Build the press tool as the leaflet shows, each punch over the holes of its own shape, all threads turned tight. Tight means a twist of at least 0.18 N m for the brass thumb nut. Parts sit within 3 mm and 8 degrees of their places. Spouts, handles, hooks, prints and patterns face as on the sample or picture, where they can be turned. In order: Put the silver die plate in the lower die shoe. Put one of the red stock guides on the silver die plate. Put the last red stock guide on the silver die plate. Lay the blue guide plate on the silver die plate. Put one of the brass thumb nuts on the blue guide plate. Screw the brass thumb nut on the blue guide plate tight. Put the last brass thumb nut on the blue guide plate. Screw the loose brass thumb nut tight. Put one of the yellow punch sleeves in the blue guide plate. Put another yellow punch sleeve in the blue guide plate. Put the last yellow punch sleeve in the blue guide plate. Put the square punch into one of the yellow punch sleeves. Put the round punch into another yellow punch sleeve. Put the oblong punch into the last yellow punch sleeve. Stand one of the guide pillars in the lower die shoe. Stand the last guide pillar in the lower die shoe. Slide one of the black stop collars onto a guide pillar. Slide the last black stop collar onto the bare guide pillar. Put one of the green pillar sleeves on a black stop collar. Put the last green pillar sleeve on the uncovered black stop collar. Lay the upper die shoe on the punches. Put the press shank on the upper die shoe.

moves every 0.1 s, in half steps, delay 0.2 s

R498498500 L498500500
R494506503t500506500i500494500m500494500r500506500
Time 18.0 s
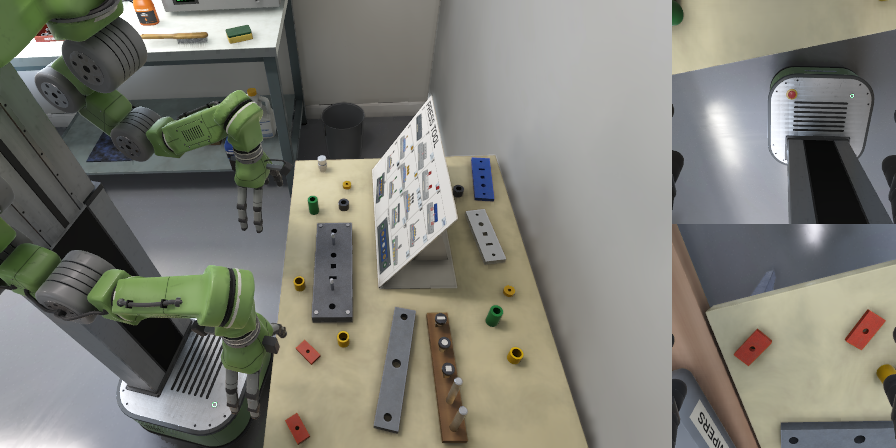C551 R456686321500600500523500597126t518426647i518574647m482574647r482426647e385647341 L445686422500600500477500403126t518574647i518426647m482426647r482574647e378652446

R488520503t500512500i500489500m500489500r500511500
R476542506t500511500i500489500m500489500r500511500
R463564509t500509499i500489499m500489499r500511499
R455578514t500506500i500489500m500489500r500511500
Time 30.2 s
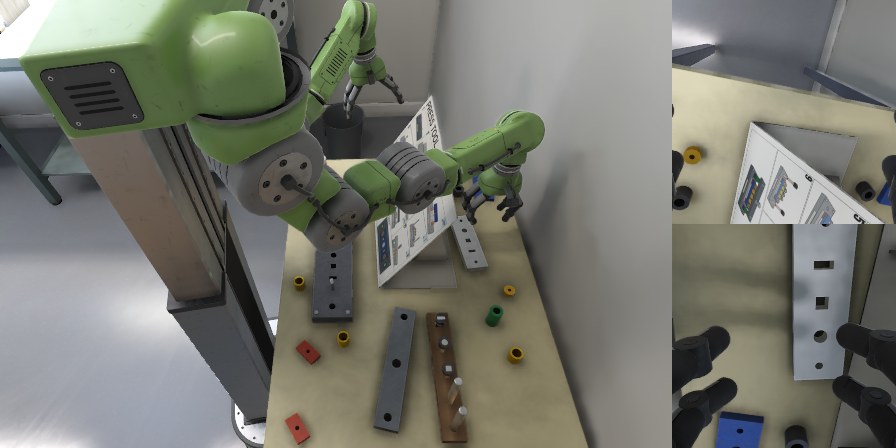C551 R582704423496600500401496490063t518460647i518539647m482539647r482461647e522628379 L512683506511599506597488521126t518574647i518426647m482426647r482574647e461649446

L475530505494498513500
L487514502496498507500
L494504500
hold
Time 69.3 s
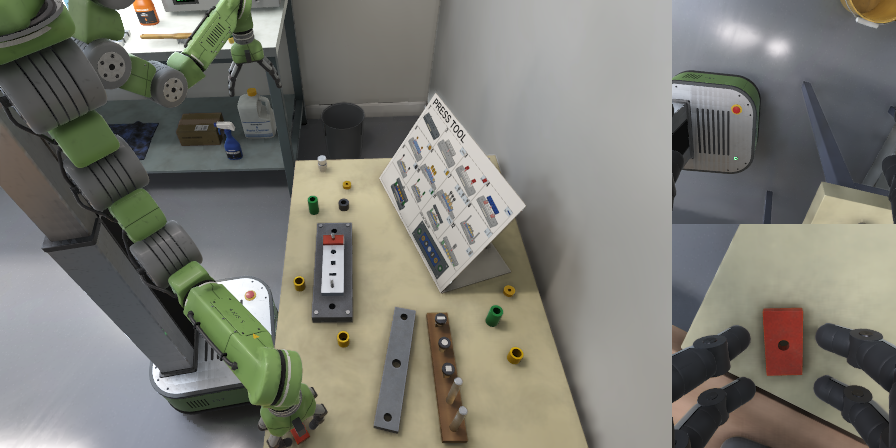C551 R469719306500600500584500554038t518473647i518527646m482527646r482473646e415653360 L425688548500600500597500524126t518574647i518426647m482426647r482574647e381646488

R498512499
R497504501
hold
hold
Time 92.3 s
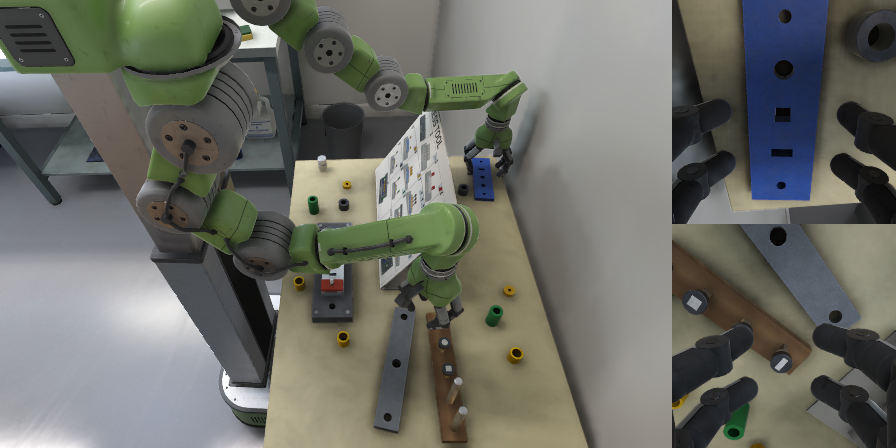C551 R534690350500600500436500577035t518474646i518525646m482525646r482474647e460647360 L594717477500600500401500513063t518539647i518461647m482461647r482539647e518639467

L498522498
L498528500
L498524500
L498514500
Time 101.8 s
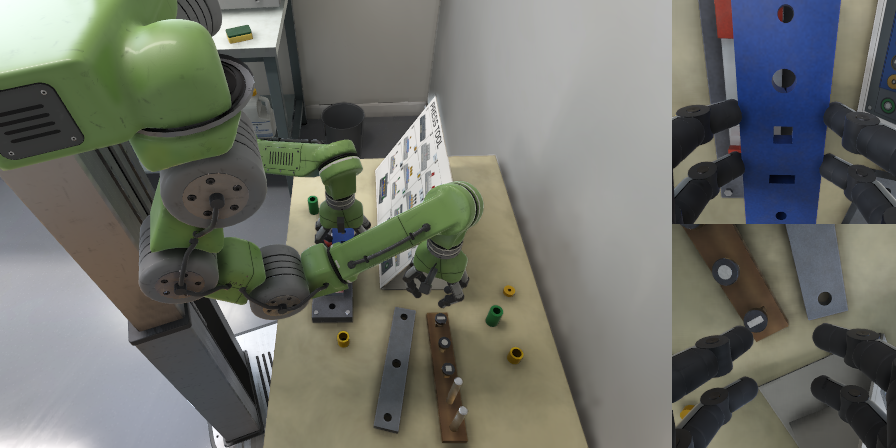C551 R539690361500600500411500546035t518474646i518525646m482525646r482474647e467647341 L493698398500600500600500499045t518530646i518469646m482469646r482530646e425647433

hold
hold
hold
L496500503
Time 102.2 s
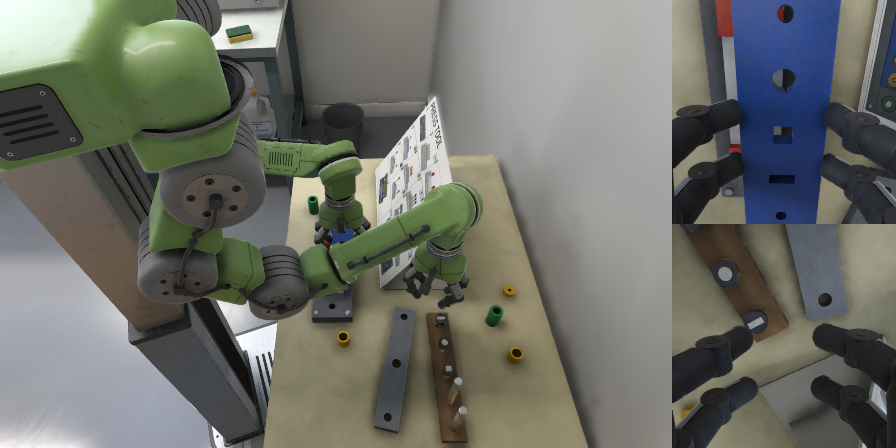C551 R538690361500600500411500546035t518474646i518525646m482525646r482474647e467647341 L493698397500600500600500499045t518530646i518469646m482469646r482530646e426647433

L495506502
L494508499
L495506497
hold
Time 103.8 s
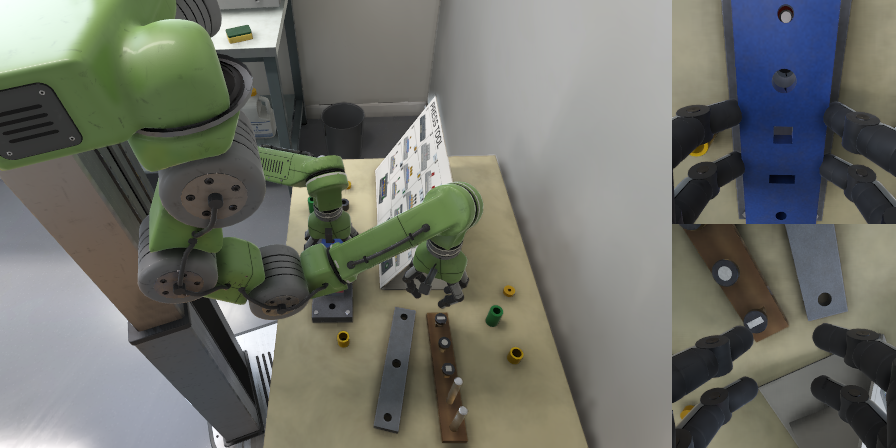C551 R539690361500600500411500546035t518474646i518525646m482525646r482474647e467647341 L486707397499600500600501499045t518530646i518469646m482469646r482530646e420650436

hold
hold
hold
L498496499
L498498499
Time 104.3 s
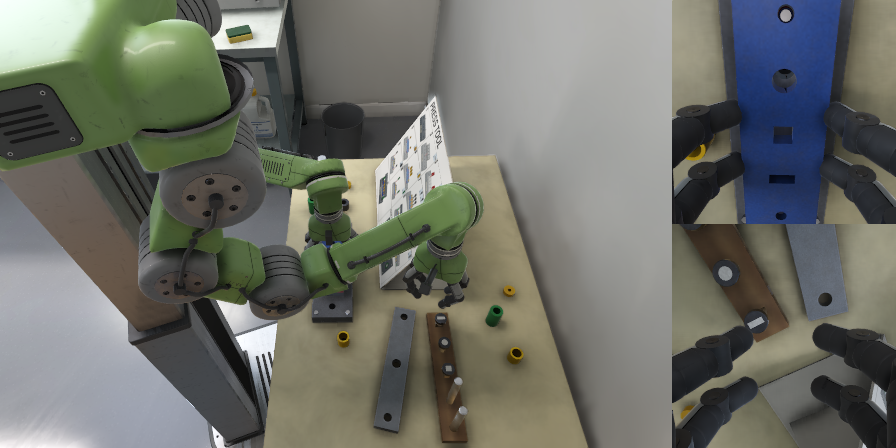C551 R539690361500600500411500546035t518474646i518525646m482525646r482474647e467647341 L486708397499600500600501499045t518530646i518469646m482469646r482530646e420650436

L497502501
L497506501
L498510499
L497510501
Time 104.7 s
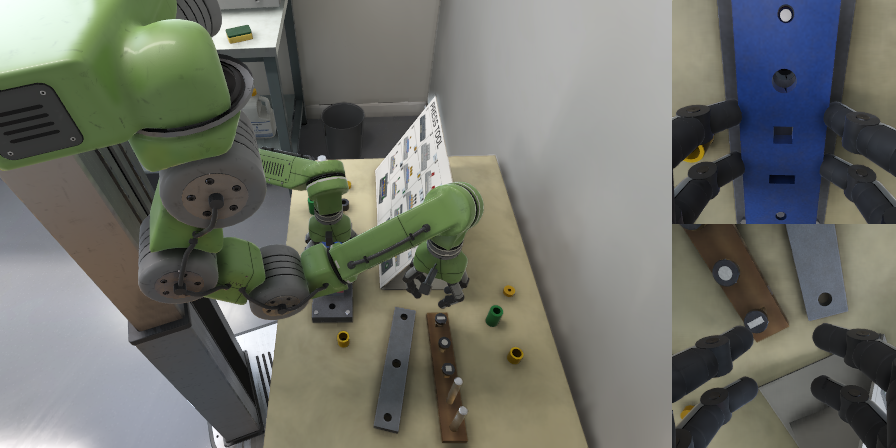C551 R539690361500600500411500546035t518474646i518525646m482525646r482474647e467647341 L486709397499600500600501499045t518530646i518469646m482469646r482530646e420651436

L497504501
L498500499
hold
hold
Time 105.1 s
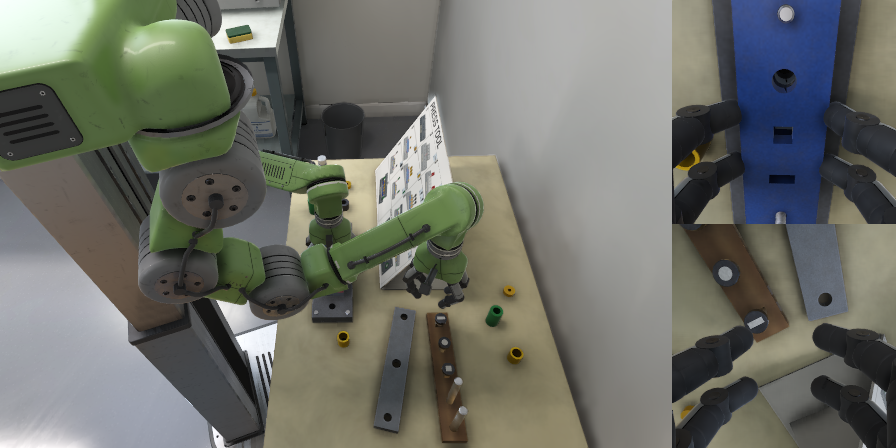C551 R539690361500600500411500546035t518474646i518525646m482525646r482474647e467647341 L486712397499600500600501499045t518530646i518469646m482469646r482530646e420651436

L497498501t500475492i500538485m500538485r500464486
Lt500491498i500514497m500514497r500487497
Lt500501500i500500501m500500501r500500501
Lt500501500i500499500m500499500r500501500
Lt500501500i500499500m500499500r500501500
Lt500502499i500499499m500499499r500501499
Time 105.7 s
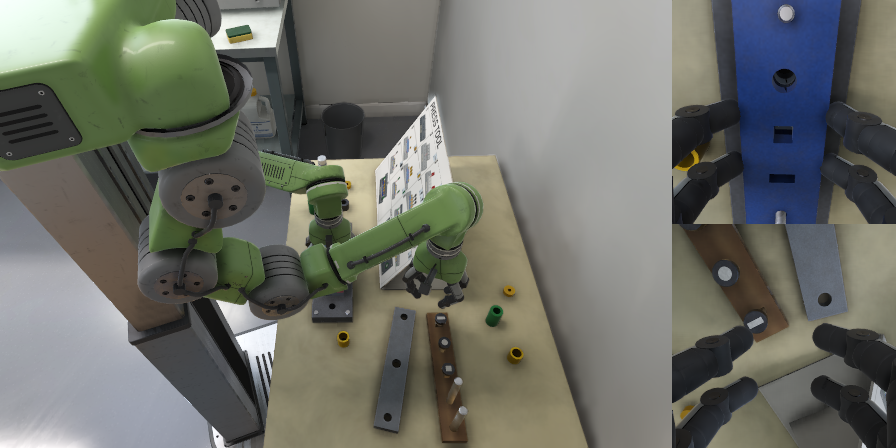C551 R538690361500600500411500546035t518474646i518525646m482525646r482474647e467647341 L486712397500600500600500499049t518532646i518467647m482467647r482532647e420652436

Lt500505500i500495500m500495500r500506500
L497498501t500507500i500493500m500493500r500508500
L497490501t500505501i500495500m500495500r500506500
L499482502i500498500m500498500
L501474512
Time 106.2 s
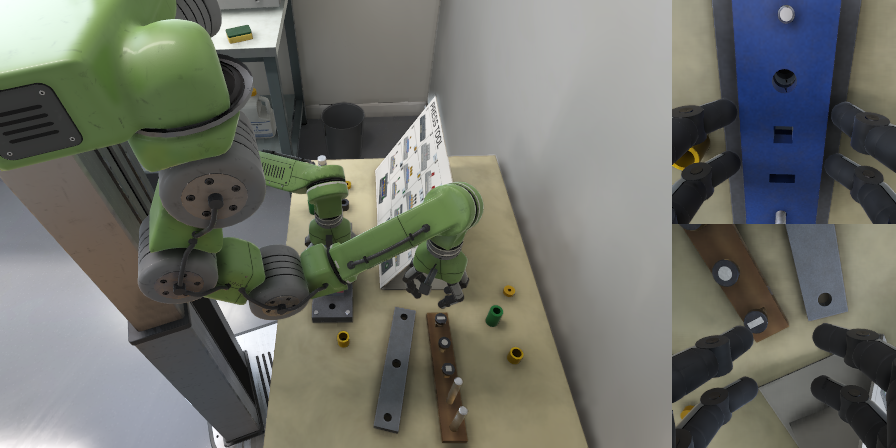C551 R539690361500600500411500546035t518474646i518525646m482525646r482474647e467647341 L486712397499600500600501499061t518538646i518461647m482461647r482538646e420651436

L501470528498500499500
L504472554496500500500
L507476578493500501500
L511488600491500500500
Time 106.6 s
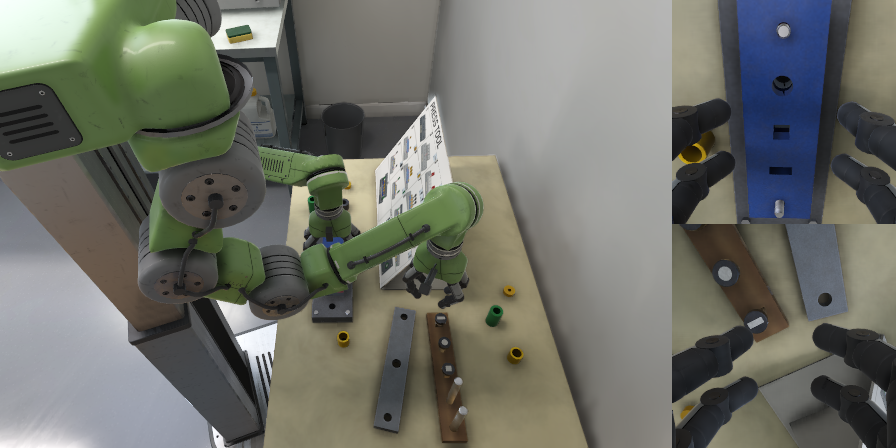C551 R539690361500600500411500546035t518474646i518525646m482525646r482474647e467647341 L487707400500600499600500499063t518539647i518460646m482460646r482540646e419650437

L514500616489500499500
L515506623489500499500
L514510625489500499500
L514510625489500499500
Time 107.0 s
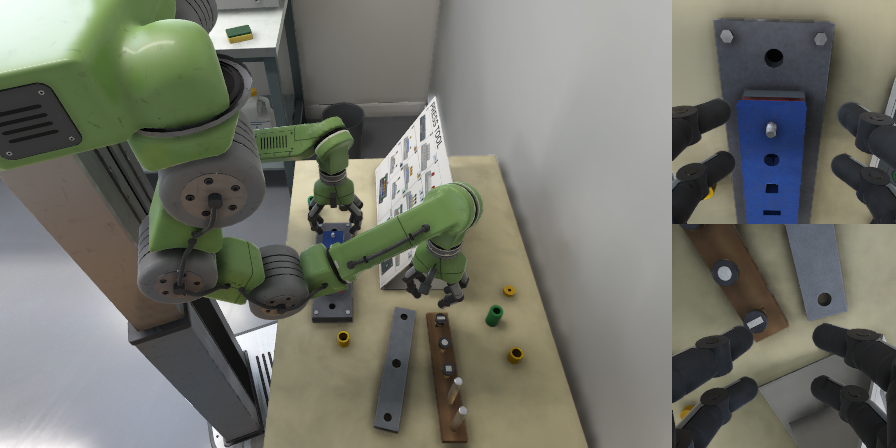C551 R538690361500600500411500546035t518474646i518525646m482525646r482474647e467647341 L489704421500600491600500499063t518539647i518460646m482460646r482540646e413648434

L515510623491500500500
L515514618491500500500
L512520610491500500500
L510528589495500502500
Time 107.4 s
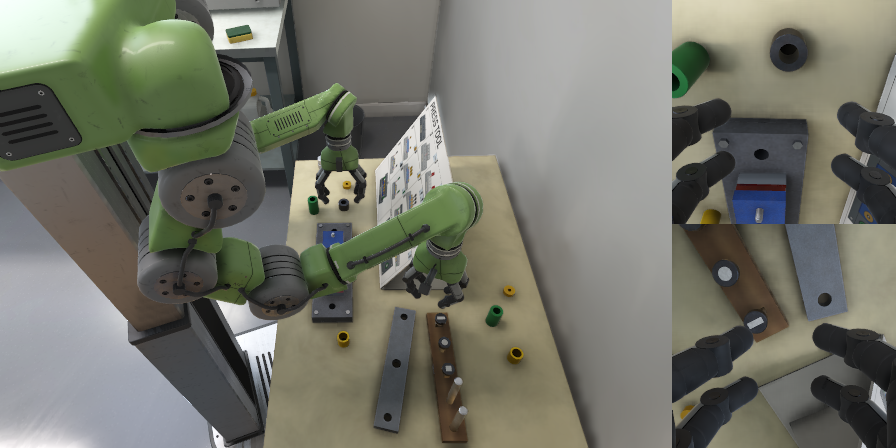C551 R538690361500600500411500546035t518474646i518525646m482525646r482474647e467647341 L492706447500598481600500499063t518539647i518460646m482460646r482540646e421648430

L508534563497500501500
L503532533
L500526513501500498500
L499516502
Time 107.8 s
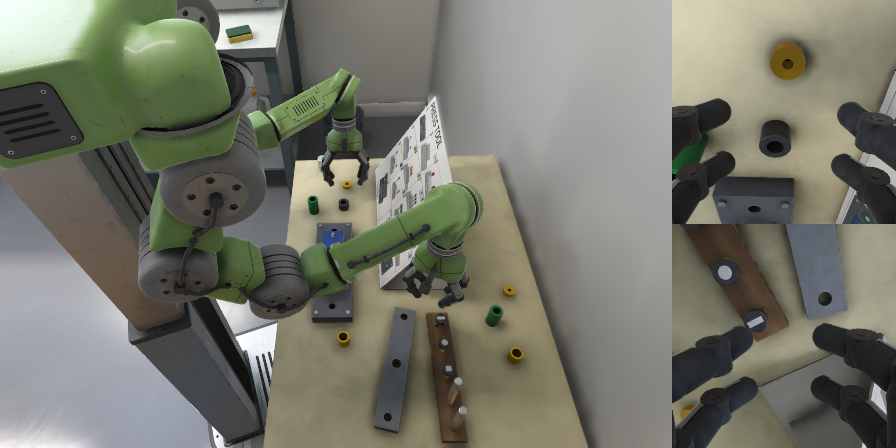C551 R539690361500600500411500546035t518474646i518525646m482525646r482474647e467647341 L495713468499597475600500499063t518539647i518460646m482460646r482540646e433649438

hold
hold
hold
L498502499t500497500i500503500m500503500r500497500
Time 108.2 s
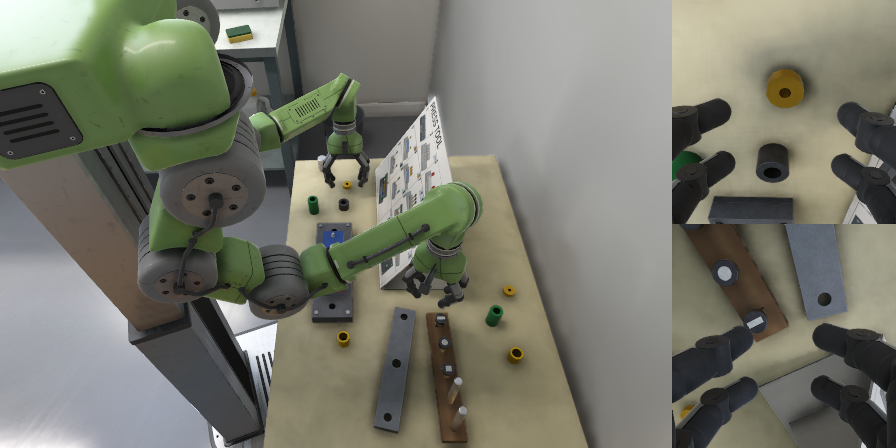C551 R538690361500600500411500546035t518474646i518525646m482525646r482474647e467647341 L495716468500597475600500499063t518539647i518460646m482460646r482540646e434650438

L498506499t500495500i500505500m500505500r500495500
L498514499t500495500i500505500m500505500
L498520499t500495500i500505500m500505500r500495500
L498522499t500495500i500505500m500505500r500495500
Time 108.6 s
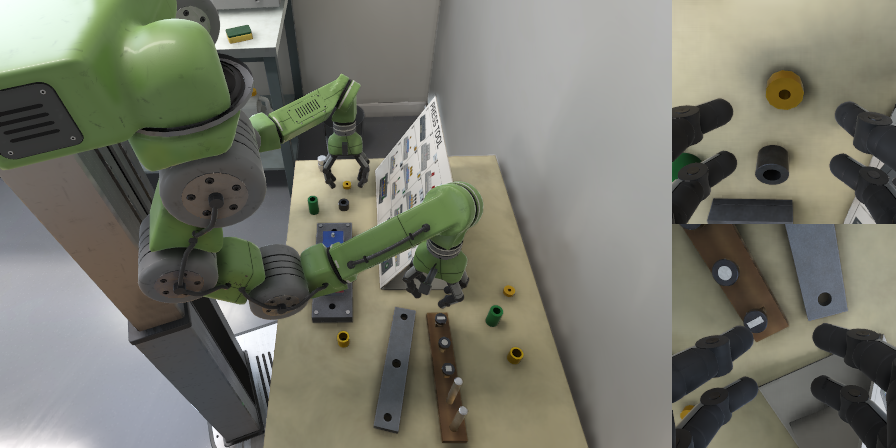C551 R539690361500600500411500546035t518474646i518525646m482525646r482474647e467647341 L495717468500597475600500499059t518537647i518462647m482462647r482538646e434650438

L498520499i500505500r500495500
L498516499502500501500t500492498i500511498m500511498r500489498
L499508497t500499500i500502500m500502500r500499500
L499504497t500501500r500501500
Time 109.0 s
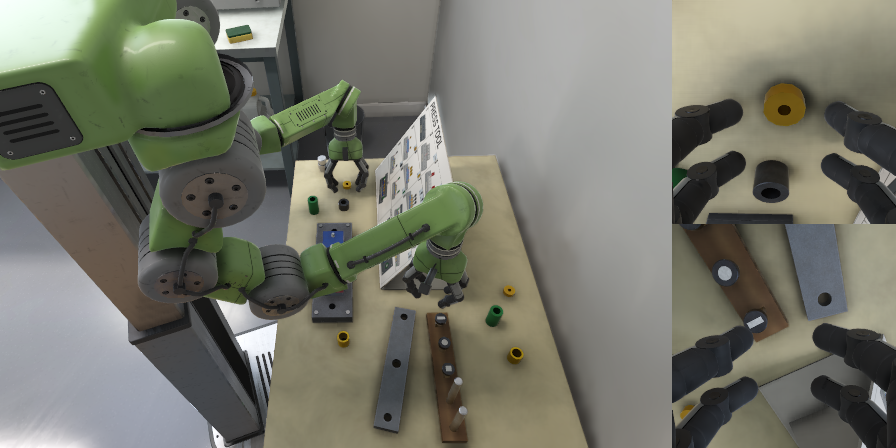C551 R538690361500600500411500546035t518474646i518525646m482525646r482474647e467647341 L495722468500597475600500499046t518531647i518469647m482468647r482531646e434651438

Lr500503501
hold
Li500499500
Lt500498500i500503500m500503500r500498500
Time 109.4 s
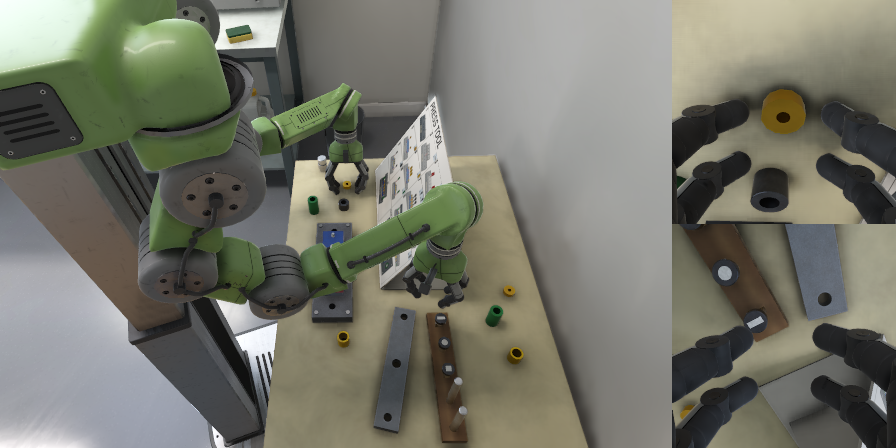C551 R538690361500600500411500546035t518474646i518525646m482525646r482474647e467647341 L495723468499597476600500499044t518530646i518470646m482470647r482530646e434651438

L498500499t500492500i500508500m500508500r500492500
Lt500488500i500512500m500512500r500488500
L498500499t500488500i500512500m500512500r500489500
Lt500488500i500512500m500512500r500488500
Lt500498499i500504499m500504499r500496499
Lt500491495i500516493m500512494r500488494
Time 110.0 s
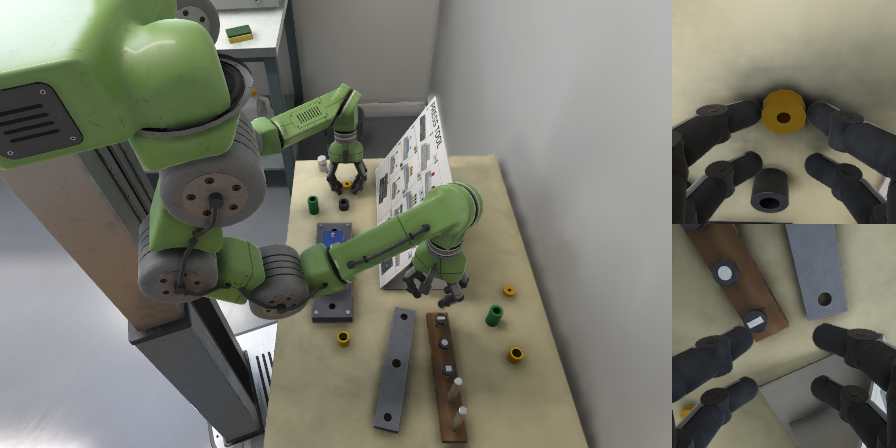C551 R538690361500600500411500546035t518474646i518525646m482525646r482474647e467647341 L495723468499597476600500499024t518519647i518480647m482480647r482520646e434651438

Lt500484491i500526486m500520488r500480489
Li500524488m500518490r500482491
L497492501t500490497i500513495m500502500r500498500
L498484499t500492497i500509497m500497502r500503502
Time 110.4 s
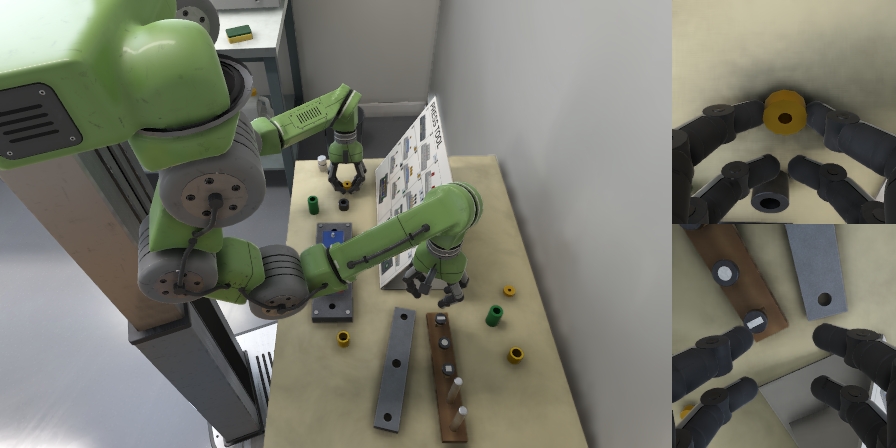C551 R539690361500600500411500546035t518474646i518525646m482525646r482474647e467647341 L495723468499597476600500499019t518518646i518483645m482495641r482506641e434651438

L499474488500492500500
L504466475502484501500m500499500r500501500
L508460455504472500500
L507460434506458501500
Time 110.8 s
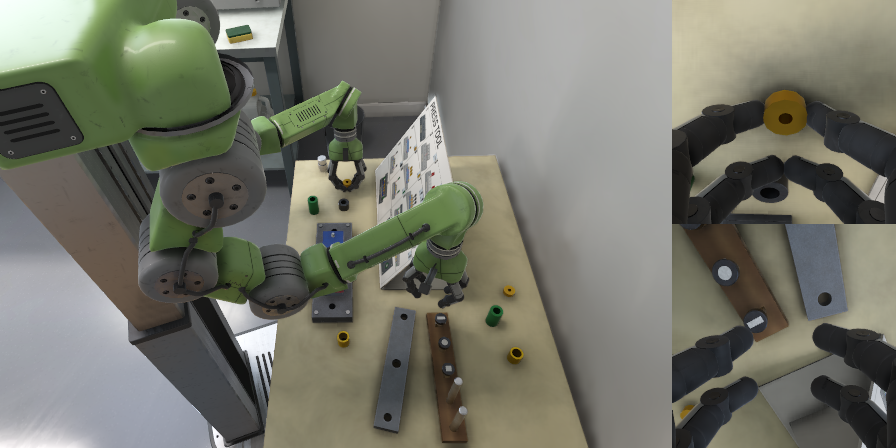C551 R539690361500600500411500546035t518474646i518525646m482525646r482474647e467647341 L495720467500597476600500501020t518518646i518482646m482493642r482508643e433651437

L503460416504444502500i500512496m500502500r500499500
L495460405502434501500t500489496i500515494m500504498r500496498
L484458401503430499500t500487495i500518493m500507497r500493497
L475458401501430498500t500485494i500521492m500509496r500491496
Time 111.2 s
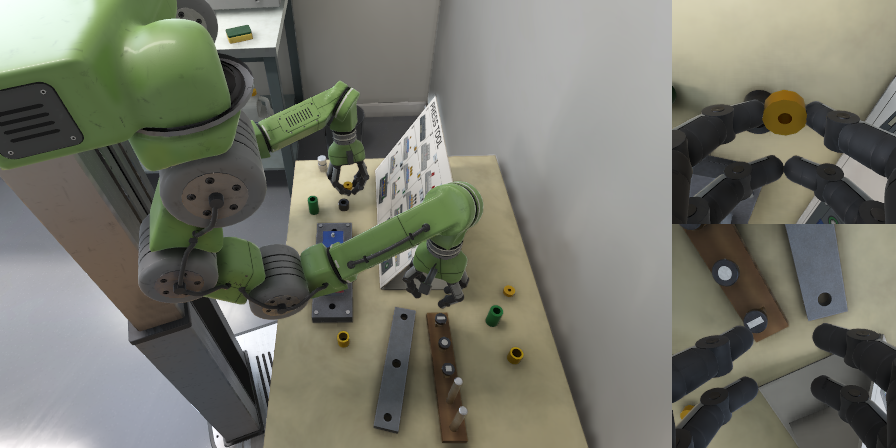C551 R539690361500600500411500546035t518474646i518525646m482525646r482474647e467647341 L497710451507598482593501537020t518518646i518482646m482493642r482508642e421651430

L471464399497428496500t500483493i500523490m500511495r500489495
L473474400496430495500t500482492i500526488m500513493r500487493
L479488410496438495500e458494541
L488498424493446496500t500479491i500528487m500515492r500485492
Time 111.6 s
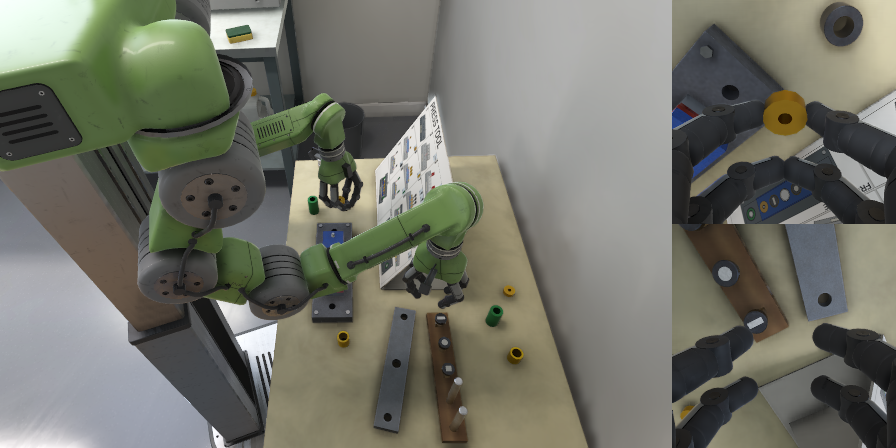C551 R538690361500600500411500546035t518474646i518525646m482525646r482474647e467647341 L493703433516598489566498575019t518518646i518483646m482495642r482506642e407650430

L493504444493460496500r500485493
L496504464496476498500
L498502483498488499500
Lt500485494i500521492m500507497r500492497
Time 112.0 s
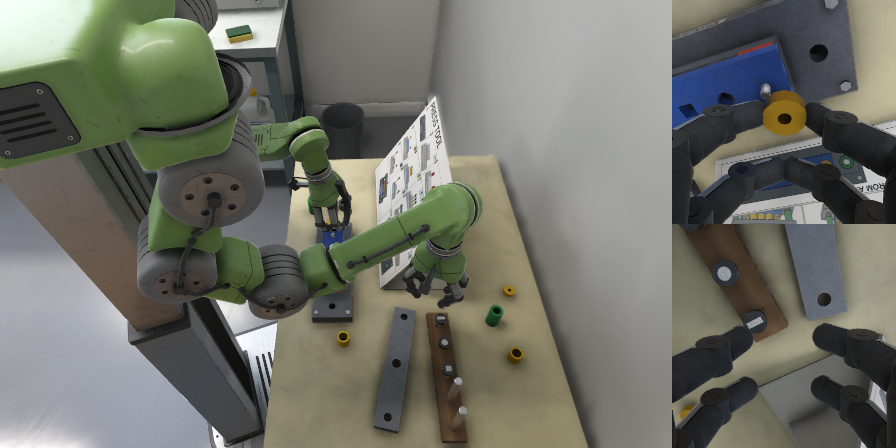C551 R538690361500600500411500546035t518474646i518525646m482525646r482474647e467647341 L490702416523597494530499595019t518517646i518483646m482495641r482506642e402650439

Lt500491497i500513496m500500501r500500501
hold
Lr500499500
L500504500m500502499r500498499
